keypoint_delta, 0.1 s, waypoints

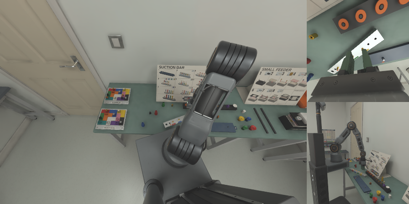R 275 702 384, 0 100 1, 98 1 -22, 24. Base. Camera 785, 0 84 54, 100 0 0

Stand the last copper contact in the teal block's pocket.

R540500498502501501501500497 B500500500
